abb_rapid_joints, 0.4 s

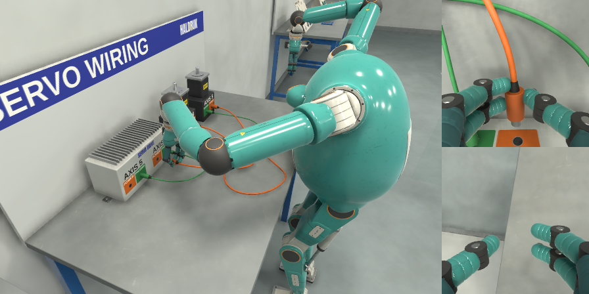R joints 66 127 -61 123 114 -77 -87, 269 -470 194, 0 0 -100, -23 97 0, 32, tips 0 -25 146, 12 24 147, -12 24 146. L joints 66 61 -51 92 78 -91 -52, 512 278 59, 6 -1 -100, 8 100 -1, 11, tips 0 15 145, 12 -12 146, -12 -15 146. Torso joints 479. Base. Camera 20 980 699, 33 -75 -57, -92 -40 0
T_ROB_R: MoveAbsJ [65.6,127.0,-60.7,123.3,114.5,-77.5,-87.5], vmax, fine, tool0;
T_ROB_R: g_MoveTo 31.7;
T_ROB_R: Set_thumb [0.0,-24.9,145.8];
T_ROB_R: Set_index [11.5,23.8,147.0];
T_ROB_R: Set_middle [-11.5,23.9,146.5];
T_ROB_L: MoveAbsJ [66.1,60.7,-50.7,92.4,77.8,-90.8,-52.3], vmax, fine, tool0;
T_ROB_L: g_MoveTo 11.3;
T_ROB_L: Set_thumb [0.0,15.1,144.7];
T_ROB_L: Set_index [11.5,-11.8,146.0];
T_ROB_L: Set_middle [-11.5,-14.8,146.2];
Set_torso [479.4];
Set_base [0.0,0.0,0.0];

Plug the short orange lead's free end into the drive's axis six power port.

T_ROB_R: g_MoveTo 31.6;
T_ROB_R: Set_thumb [0.0,-24.8,145.9];
T_ROB_R: Set_index [11.5,23.7,147.0];
T_ROB_R: Set_middle [-11.5,24.5,146.8];
T_ROB_L: MoveAbsJ [67.0,58.3,-51.4,87.6,76.6,-90.0,-54.7], vmax, fine, tool0;
T_ROB_L: g_MoveTo 0.0;
T_ROB_L: Set_thumb [0.0,-6.3,134.1];
T_ROB_L: Set_index [11.5,3.1,139.0];
T_ROB_L: Set_middle [-11.5,1.6,139.3];
